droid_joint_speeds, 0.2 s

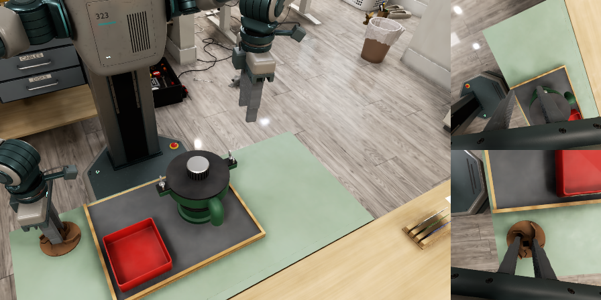R joints 91 58 -98 109 -92 83 -26, 564 -351 31, 0 0 -100, 97 -24 0, 27. L joints 119 30 -102 94 -65 91 136, 605 147 273, 0 0 -100, 96 -26 0, 50. Torso joints 581. Base. Camera 1121 -231 781, -59 37 -72, 49 87 5

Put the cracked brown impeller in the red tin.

[0.13, 0.02, 0.07, 0.03, 0.12, 0.15, 0.00, 0.87, 0.00, 0.00, 0.00, 0.01, 0.00, 0.00, 0.00, 0.61, 0.000, 0.000, 0.000, 0.00]
